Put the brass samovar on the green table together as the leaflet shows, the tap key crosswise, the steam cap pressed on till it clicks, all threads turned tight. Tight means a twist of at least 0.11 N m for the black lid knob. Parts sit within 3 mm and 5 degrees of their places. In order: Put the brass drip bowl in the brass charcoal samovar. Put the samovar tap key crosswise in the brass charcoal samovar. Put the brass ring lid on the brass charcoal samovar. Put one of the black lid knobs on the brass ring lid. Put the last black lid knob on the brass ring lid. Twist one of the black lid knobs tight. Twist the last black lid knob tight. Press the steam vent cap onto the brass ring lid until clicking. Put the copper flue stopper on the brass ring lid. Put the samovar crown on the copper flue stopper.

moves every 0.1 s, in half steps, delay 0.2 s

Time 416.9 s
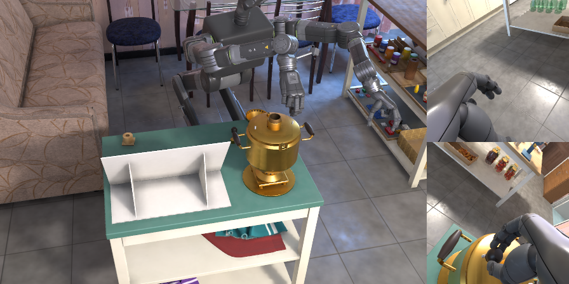C540 R567742583499600500521501402017t514531624i523563625m506564625r490543556l478542551e497724643 L660783617488592463405500530073t515497624i524410625m506410626r490460566l479461559e642739723

hold
hold
hold
R496500501
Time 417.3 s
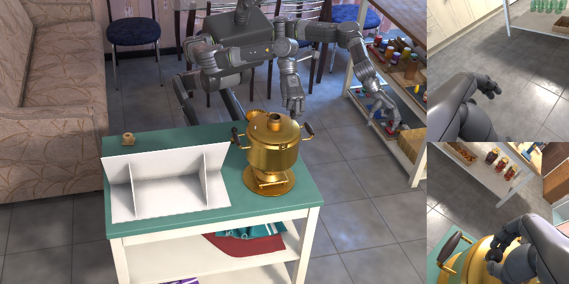C540 R567744583500600500521500402017t514531624i523563625m506564625r490543556l478542551e497725643 L660783617488592463405500530073t515497624i524410625m506410626r490460566l479461559e642739723

hold
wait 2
R497500503
R497506500500500503500
R497510500499500506500
